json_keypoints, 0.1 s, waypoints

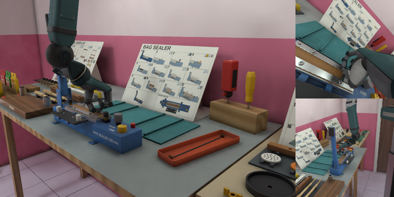R 325 -346 868, 7 -1 -100, 52 -85 4, 0, tips 12 38 106, 25 54 108, 6 45 71. Base. Camera -499 -459 1138, 96 -5 -26, -6 -100 -1
{"arm": {"points": [316.9, -344.8, 988.2, 319.5, -337.2, 868.0, 329.9, -354.3, 868.8], "thumb": [11.7, 38.1, 106.0], "index": [25.2, 53.8, 107.5], "middle": [6.3, 44.6, 71.0]}, "base": [0.0, 0.0, 0.000]}

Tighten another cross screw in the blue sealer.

{"arm": {"points": [316.7, -345.0, 987.7, 319.3, -337.0, 867.6, 330.1, -354.7, 868.4], "thumb": [20.1, 46.3, 101.3], "index": [21.5, 46.1, 103.4], "middle": [6.3, 44.6, 71.1]}, "base": [0.1, 0.0, 0.000]}
